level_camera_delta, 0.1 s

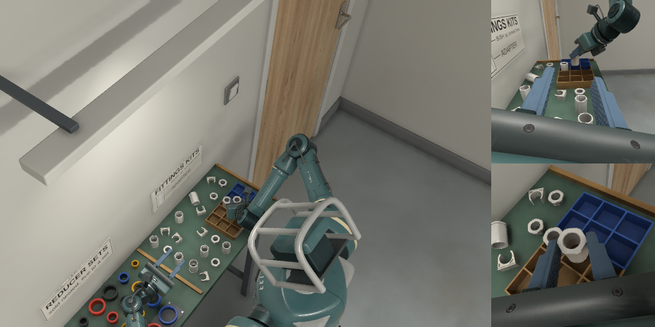R 100 1677 1133, -15 62 77, 98 -1 19, 32. L -107 1593 844, 56 0 83, 80 27 -54, 44. Base. Camera 1764, 6 78 62, 100 -8 0

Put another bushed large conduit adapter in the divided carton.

R500525500499499500493 L500500500 B500500500
